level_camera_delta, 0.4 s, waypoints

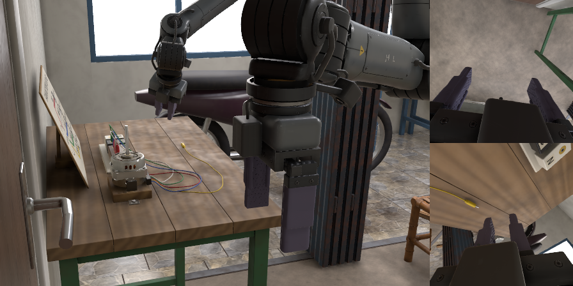R -141 372 1386, -15 85 50, -94 -28 21, 27. L 68 249 489, 0 100 0, -29 0 96, 94. Base. Camera 489, 0 32 95, 100 -1 0

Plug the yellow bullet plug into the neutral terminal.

R543536513543466476500 L500500500 B500500500
